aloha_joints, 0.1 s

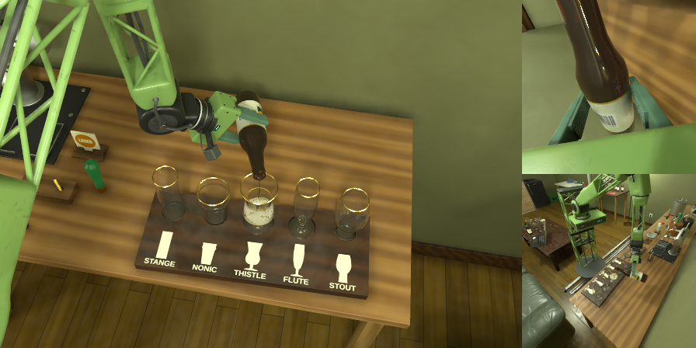R joints -12 55 119 60 -48 85, 870 9 167, 56 -55 -62, -43 45 -78, 60. Torso joints 816. Camera 246 -319 1049, 50 25 -83, 46 -89 1
[-0.205, 0.965, 2.069, 1.052, -0.843, 1.478, 0.58, 0.816]

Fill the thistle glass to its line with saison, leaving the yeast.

[-0.205, 0.963, 2.071, 1.051, -0.845, 1.480, 0.47, 0.816]
